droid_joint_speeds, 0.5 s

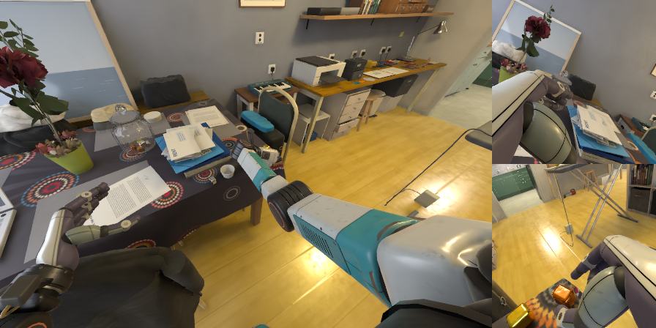R joints 44 5 -10 45 -47 -85 159, 651 -382 42, 60 -48 -64, -65 -76 -4, 22, tips 15 19 122, 15 76 123, 7 36 87, -9 31 78, -18 32 70. L joints -21 24 4 143 25 -29 67, 418 159 252, 57 -76 -30, -82 -51 -28, 93, tips 15 10 122, 21 -103 119, 4 -105 123, -13 -106 119, -28 -102 98. Torso joints 417. Camera 121 -31 570, 67 -27 -69, -38 -93 0

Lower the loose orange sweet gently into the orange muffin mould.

[0.17, -0.02, -0.01, -0.43, -0.02, 0.16, 0.20, 0.76, 0.000, 0.000, 0.000, 0.000, 0.000, 0.000, 0.000, 0.000, 0.000, 0.000, 0.000, 0.000, 0.000, 0.000, 0.000, 0.00, 0.00, 0.00, 0.00, 0.00, 0.00, 0.00, 0.00, 0.000, 0.000, 0.000, 0.000, 0.000, 0.000, 0.000, 0.000, 0.000, 0.000, 0.000, 0.000, 0.000, 0.000, 0.000, 0.000]
